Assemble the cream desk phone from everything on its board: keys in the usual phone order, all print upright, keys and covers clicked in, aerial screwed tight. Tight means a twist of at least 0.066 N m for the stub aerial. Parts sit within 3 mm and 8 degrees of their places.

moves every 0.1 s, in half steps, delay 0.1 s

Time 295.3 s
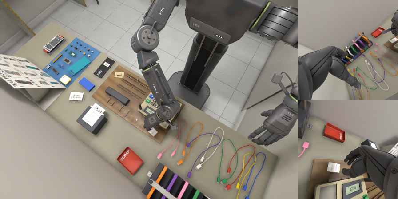C569 R498704289507600503406508465018t512524604i520555605m505554605r492534555l482533550e491620359 L586631275500600500559500581081t513510603i518411604m503410605r489410602l476412586e670607313

R502548500500488498500e510558510
R500528502
hold
hold
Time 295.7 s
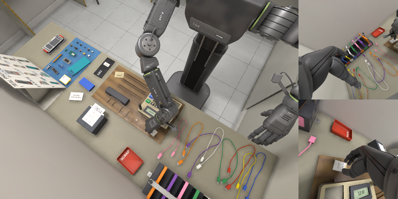C569 R499712288508600504409509459018t512524604i520555605m505554605r492534555l482533550e494631360 L586631275500600500559500581081t513510603i518411604m503410605r489410602l476412586e670607313

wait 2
Rt500499501i499502501
Rt500492502i499510502m500494495
Rt500480502i497522502m499484480
Rt500471499i495528498m500483467
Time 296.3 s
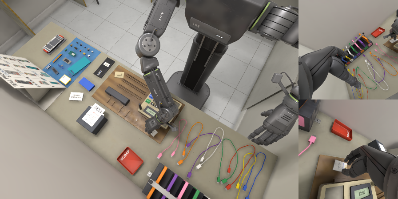C569 R499712288508600504409509459021t512522605i520558607m505553604r492534555l482533550e494632360 L586631275500600500559500581081t513510603i518411604m503410605r489410602l476412586e670607313

Rt501474497i494523496m500491469
Ri498512497m500498481
Ri498507498m501500490
Rt500497499
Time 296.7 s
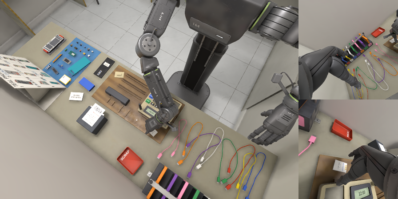C569 R499712288508600504409509459057t513492604i514587605m505537568r492534555l482533550e494632360 L586631275500600500559500581081t513510603i518411604m503410605r489410602l476412586e670607313

Rm501500497
R498500502t500508500i499495501
R497502505t500513496i499490497m500500499
R499504504t500516489i499488491e501514504
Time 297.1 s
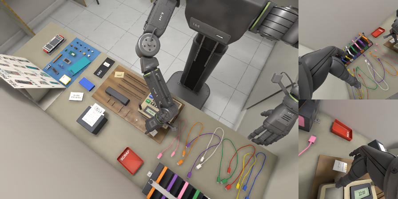C569 R499713288508600504409509459057t513492603i513586605m505537563r492534555l482533550e494632360 L586631275500600500559500581081t513510603i518411604m503410605r489410602l476412586e670607313

R499506504t500513488i500490489e501520506
R498506502t500511491i500491489e504522507
R498506502t501511496i501490494e504518507
R498506502i501490497e505516505
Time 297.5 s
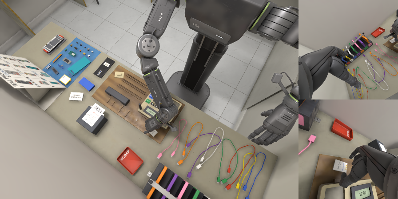C569 R499714288508600504409509459031t513511592i513571595m505537563r492534555l482533550e493634361 L586631275500600500559500581081t513510603i518411604m503410605r489410602l476412586e670607313

R499506504t501510499i501491499e503516505
R500504502t501509500i502489500e506516507
R501506504t501506500i501495500e505514505
Rt500504500i500495500e505514505
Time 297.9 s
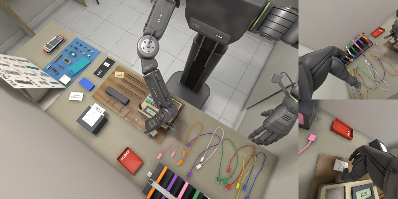C569 R498715288508600504409509459013t514522591i514558592m505537563r492534555l482533550e494637362 L586631275500600500559500581081t513510603i518411604m503410605r489410602l476412586e670607313

R501504504t500497500
Rt500497499i501494498m500500499r500500499l500500499e504516507
R498502502t500499500i500498500m499500500r499500500
Rt500503500m500500501
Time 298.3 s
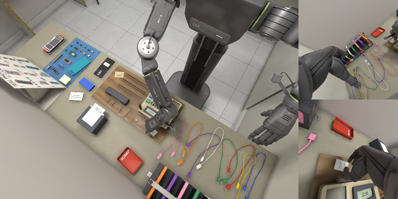C569 R499716288508600504409509459009t514524591i515553592m505537562r492534555l482533550e494639363 L586631275500600500559500581081t513510603i518411604m503410605r489410602l476412586e670607313

Rt500502500i500500501m500500501r500500501e504514507
R501500504t501504498i501496498m500500499r500500499
Rt500501500i500500499m500500499r501500500
Rt500501500i500501500l500500501
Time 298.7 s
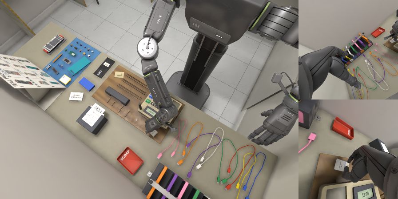C569 R498716288508600504409509459005t515526590i515551591m505536562r491534555l482533550e494641364 L586631275500600500559500581081t513510603i518411604m503410605r489410602l476412586e670607313

Rm500500501r500500501
hold
hold
R500516502498498498500
R500534502e522530506
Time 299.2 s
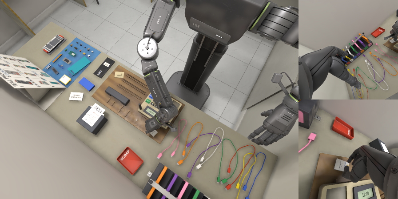C569 R499716288508600504409509459005t515527590i515552591m505536563r492534556l482533550e494642364 L586631275500600500559500581081t513510603i518411604m503410605r489410602l476412586e670607313

R501542504
R501538504500500500500
R499528504
R500520502
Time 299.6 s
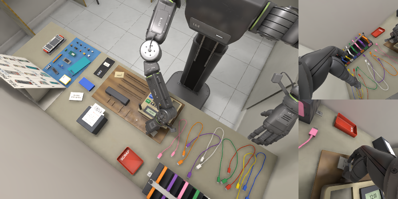C569 R499723288508600503409509459005t515527590i515552591m505536563r492534556l482533550e498646365 L586631275500600500559500581081t513510603i518411604m503410605r489410602l476412586e670607313

R498510498e520514500
R495504497e520512500
R492502491e524508495
R487502486e531502490
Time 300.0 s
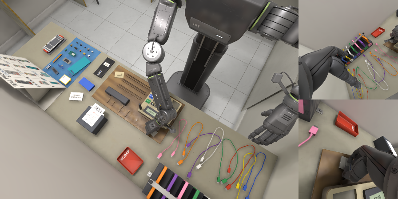C569 R498725287508600503409509459004t515527590i515550590m505536563r492534556l482533550e501648365 L586631275500600500559500581081t513510603i518411604m503410605r489410602l476412586e670607313

R487502484i499502502e532498487
R487500488i499503502e530496488
R493500493e521496492
Ri499504503
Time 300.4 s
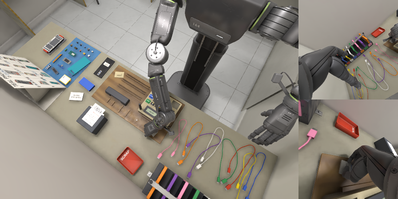C569 R497725285508600503409509459004t515527590i515550590m505536563r492534556l482533550e505648363 L586631275500600500559500581081t513510603i518411604m503410605r489410602l476412586e670607313

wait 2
Ri500499499
Rt500500501
R501494504
R501488504500502500500
